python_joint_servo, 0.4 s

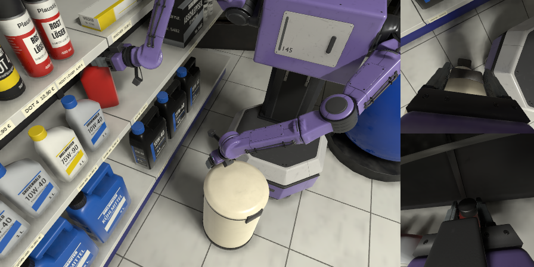R joints 149 18 -31 122 35 72 -36, 370 -652 733, 10 -97 -22, -99 -10 -2, 42. L joints 62 -16 64 50 87 57 -81, 358 -193 360, -22 -29 -93, -79 61 0, 76. Torso joints 446. Camera 969 -9 1292, -59 -25 -77, -40 92 1
right.servo_j([2.592, 0.315, -0.547, 2.134, 0.608, 1.258, -0.624])
right.gripper.move(0.042)
left.servo_j([1.085, -0.288, 1.115, 0.865, 1.511, 0.997, -1.418])
left.gripper.move(0.076)
torso.move(0.446)

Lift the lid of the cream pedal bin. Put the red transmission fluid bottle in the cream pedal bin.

right.servo_j([2.616, 0.298, -0.548, 2.149, 0.629, 1.248, -0.651])
right.gripper.move(0.032)
left.servo_j([1.134, -0.256, 1.122, 0.949, 1.503, 1.003, -1.370])
left.gripper.move(0.066)
